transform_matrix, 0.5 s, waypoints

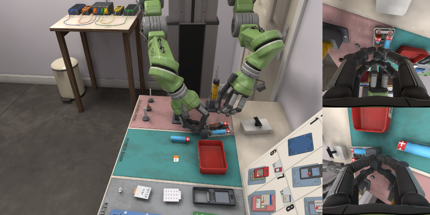R 577 8 861, -4 48 -88, 9 -87 -48, 0, tips 18 -9 145, 18 7 145, -18 10 145, -18 -14 146. L 547 90 902, 11 -43 -90, 98 21 2, 2, tips 19 10 146, 18 -8 146, -18 -8 146, -18 10 146. Base. Camera 1243 -68 1440, -79 -7 -61, -6 100 -3
right matrix: 0.995 0.095 -0.041 0.577 0.103 -0.874 0.475 0.008 0.009 -0.477 -0.879 0.861; gripper: 0.000; thumb: 0.018 -0.009 0.145; index: 0.018 0.007 0.145; middle: -0.018 0.010 0.145; ring: -0.018 -0.014 0.146
left matrix: -0.176 0.978 0.110 0.547 0.881 0.206 -0.426 0.090 -0.439 0.022 -0.898 0.902; gripper: 0.002; thumb: 0.019 0.010 0.146; index: 0.018 -0.008 0.146; middle: -0.018 -0.008 0.146; ring: -0.018 0.010 0.146
base: 0.000 0.000 0.000

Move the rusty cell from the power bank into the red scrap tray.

right matrix: 0.994 0.093 -0.048 0.577 0.105 -0.875 0.472 0.008 0.002 -0.475 -0.880 0.861; gripper: 0.010; thumb: 0.018 -0.013 0.147; index: 0.018 0.013 0.146; middle: -0.018 0.015 0.147; ring: -0.018 -0.013 0.147
left matrix: -0.176 0.978 0.109 0.549 0.882 0.206 -0.425 0.090 -0.438 0.021 -0.899 0.902; gripper: 0.018; thumb: 0.019 0.019 0.147; index: 0.018 -0.020 0.146; middle: -0.018 -0.020 0.146; ring: -0.018 0.020 0.147
